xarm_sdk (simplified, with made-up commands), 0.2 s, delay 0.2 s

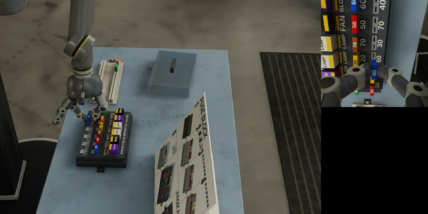R 379 -353 952, -1 0 -100, -100 9 1, 2, tips 0 -15 175, 30 105 172, 0 11 177, -30 103 173. Camera 574 -1607 2027, 3 77 -64, 100 -4 0
arm.set_servo_cartesian([378.6, -352.7, 951.9, 179.6, 0.1, -95.2])
arm.set_gripper_position(11)
arm.move_thumb(0.0, -14.6, 174.8)
arm.move_index(30.3, 104.6, 172.3)
arm.move_middle(0.0, 10.7, 177.5)
arm.move_ring(-30.3, 102.9, 173.5)

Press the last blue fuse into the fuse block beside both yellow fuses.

arm.set_servo_cartesian([379.4, -354.1, 935.2, 179.9, -0.2, -95.2])
arm.set_gripper_position(0)
arm.move_thumb(0.0, 6.8, 164.3)
arm.move_index(30.3, 105.2, 172.0)
arm.move_middle(0.0, -22.4, 157.9)
arm.move_ring(-30.3, 107.7, 170.5)
